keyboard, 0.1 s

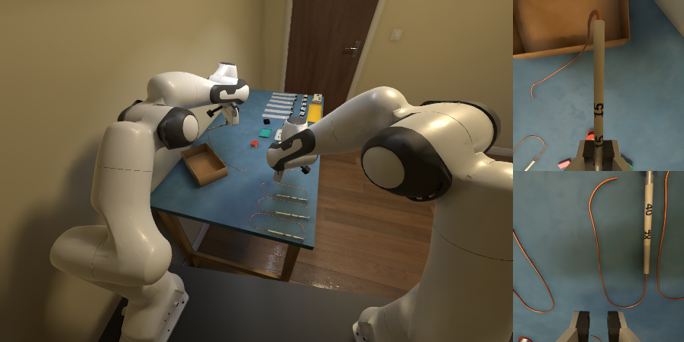R 123 631 650, -6 99 9, -43 6 -90, 18. L -148 534 922, -8 100 -4, -45 0 89, 7. Camera 1519, 0 69 72, 100 0 0

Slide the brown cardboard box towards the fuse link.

R> a27 r3 w8 i1 e3 j1 z8 L> a1 x6
